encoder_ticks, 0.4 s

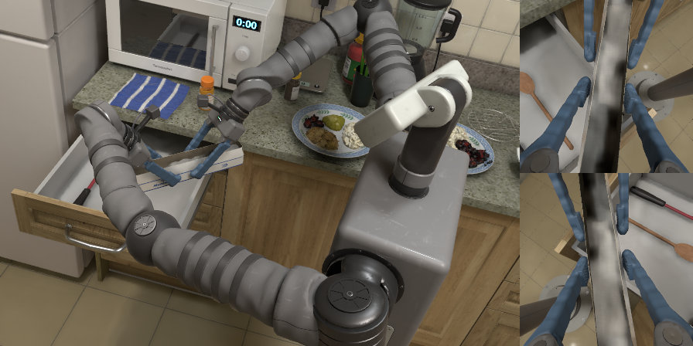R joints -50 123 32 123 -92 26 -3, 515 -205 208, 38 48 -79, 78 -62 0, 50. L joints 78 -4 -71 44 -107 108 -117, 555 -153 208, -40 -51 -76, -79 62 0, 50. Camera 63 775 1147, 20 -73 -66, -92 -37 12
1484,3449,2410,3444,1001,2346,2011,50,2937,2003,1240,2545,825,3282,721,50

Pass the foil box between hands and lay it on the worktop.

1484,3449,2410,3444,1000,2346,2012,46,2937,2006,1241,2550,825,3282,724,77
